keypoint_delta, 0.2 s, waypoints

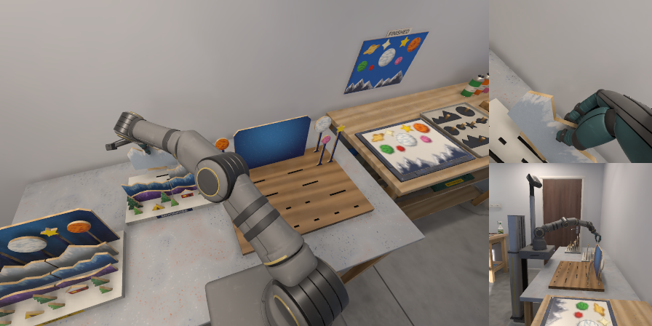R -339 565 553, 0 100 0, -27 0 96, 2, tips 13 31 105, 18 46 105, 4 45 106. Base. Head -18 49. Camera 760, 0 75 66, 100 0 0

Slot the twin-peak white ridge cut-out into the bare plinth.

R469536468498501507501500498t501510497i499495498m500496498
